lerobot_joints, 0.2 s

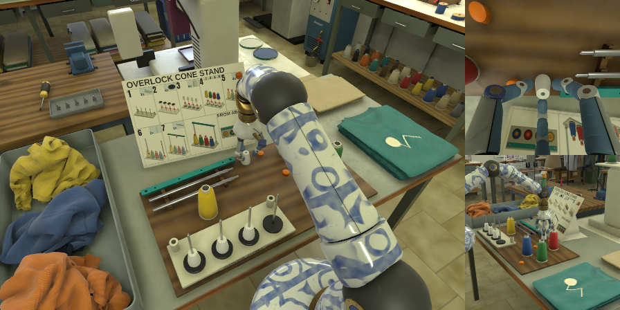R joints -2 57 -23 71 23 57 -83, 629 -107 56, 0 0 -100, 51 86 0, 36, tips 0 -26 146, 22 13 146, -22 13 146. Torso joints 540. Base. Camera 28 261 732, 63 -33 -70, -47 -88 -1
{"j1.pos": -1.9, "j2.pos": 56.8, "j3.pos": -22.7, "j4.pos": 70.8, "j5.pos": 22.9, "j6.pos": 57.0, "j7.pos": -83.4, "grip.pos": 25, "thumb_x.pos": 0.0, "thumb_y.pos": -25.9, "thumb_z.pos": 146.4, "index_x.pos": 22.5, "index_y.pos": 13.0, "index_z.pos": 146.4, "middle_x.pos": -22.3, "middle_y.pos": 12.9, "middle_z.pos": 146.2, "t1.pos": 540.1, "forward.pos": 0.0, "left.pos": 0.0, "turn_left.pos": 0.0}

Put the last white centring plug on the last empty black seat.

{"j1.pos": -1.9, "j2.pos": 56.7, "j3.pos": -22.7, "j4.pos": 70.9, "j5.pos": 22.9, "j6.pos": 56.9, "j7.pos": -83.4, "grip.pos": 23, "thumb_x.pos": 0.0, "thumb_y.pos": -23.9, "thumb_z.pos": 146.4, "index_x.pos": 20.5, "index_y.pos": 12.0, "index_z.pos": 146.4, "middle_x.pos": -20.3, "middle_y.pos": 11.9, "middle_z.pos": 146.2, "t1.pos": 540.2, "forward.pos": 0.0, "left.pos": -0.1, "turn_left.pos": 0.0}
